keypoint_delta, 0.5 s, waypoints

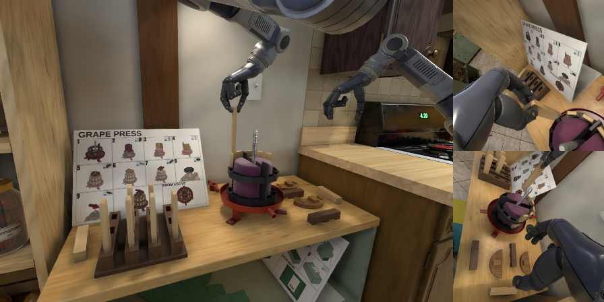R 387 40 719, 0 100 0, -99 0 13, 69, tips 15 4 124, 24 89 126, 6 88 125, -10 40 66, -21 39 59. L 25 28 699, -1 100 0, 99 1 13, 7, tips 15 -34 124, 23 -56 125, 7 -56 125, -10 -43 56, -22 -42 51. Base. Camera 383, 1 23 97, 100 -4 0

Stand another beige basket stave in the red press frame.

R500500500t500500500i500500500m500500500r500500500l500500500 L498610497491499502504499504t502483494i498508497m499507497r500501500l501501501 B500500500
